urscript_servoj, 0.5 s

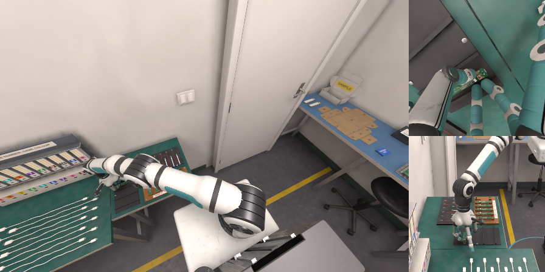R joints -48 83 40 0 57 48, 547 531 825, 0 0 -100, 100 0 0, 14, tips 0 -16 147, 113 -37 129, 9 12 147, -9 12 146, -113 -36 129. Torso joints 790. Base. Camera 13 160 1731, 58 -26 -77, -40 -92 0
servoj([-0.8293, 1.4412, 0.6989, -0.0028, 0.9951, 0.8307])
rq_move(232)
set_thumb([0.000, -0.016, 0.147])
set_index([0.113, -0.037, 0.129])
set_middle([0.009, 0.012, 0.147])
set_ring([-0.009, 0.012, 0.146])
set_little([-0.113, -0.036, 0.129])
set_torso([0.790])
set_base([0.000, 0.000, 0.0000])

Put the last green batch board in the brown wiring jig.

servoj([-0.8329, 1.4269, 0.7286, -0.0031, 0.9793, 0.8346])
rq_move(231)
set_ring([-0.009, 0.013, 0.146])
set_little([-0.113, -0.036, 0.128])
set_base([0.000, 0.000, 0.0001])
